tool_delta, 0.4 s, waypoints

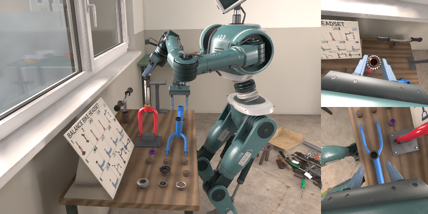R 89 500 1346, -3 94 -34, -99 0 11, 62. L -73 294 1295, -57 80 20, 33 0 94, 39. Base. Camera 662, -1 34 94, 100 2 0

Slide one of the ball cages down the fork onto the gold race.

R500500500 L450502574500500500490
